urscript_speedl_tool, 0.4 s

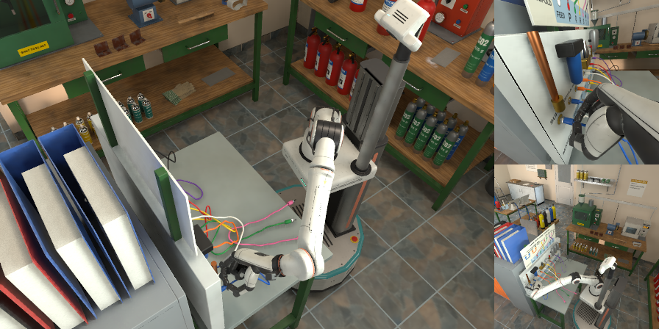R -46 1219 506, -54 75 -39, -59 0 81, 0, tips 24 59 154, 26 79 156, 9 64 89, -14 61 79, -31 60 72. Base. Camera 1409, 1 77 64, 100 -1 0

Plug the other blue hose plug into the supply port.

speedl(in_tool([0.012, 0.002, 0.010, -0.01, 0.00, 0.00]), a=5)
rq_move(255)
set_thumb([0.000, 0.000, 0.000])
set_index([0.000, 0.000, 0.000])
set_middle([0.000, 0.000, 0.000])
set_ring([0.000, 0.000, 0.000])
set_little([0.000, 0.000, 0.000])
set_base([-0.001, 0.000, 0.001])
